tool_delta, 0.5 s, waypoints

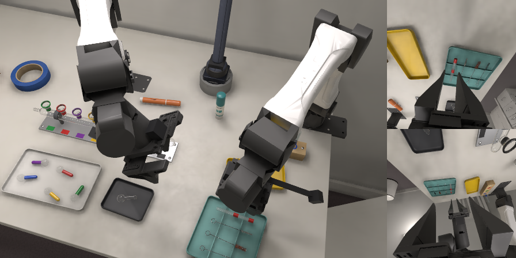R -72 613 347, 58 81 -12, 23 -2 97, 75. L 138 703 290, -14 99 5, -38 -1 -92, 28. Camera 776, 0 81 58, 100 0 0

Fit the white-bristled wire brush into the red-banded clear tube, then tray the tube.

R500501500499500500500 L500504504499500500495
